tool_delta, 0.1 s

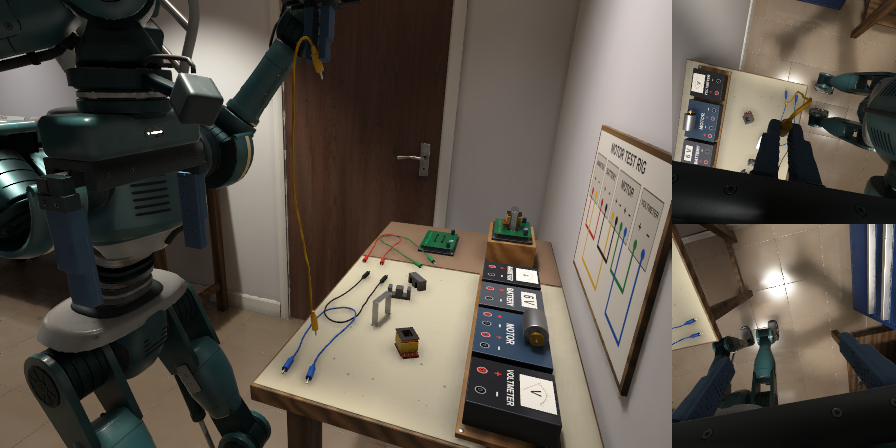R -158 144 326, 0 100 0, -36 0 -93, 110. L -27 -40 655, -4 97 -26, -92 6 38, 10. Base. Camera 500, 0 32 95, 100 -1 0

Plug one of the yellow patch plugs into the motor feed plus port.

L500500500500500500490 B500500500
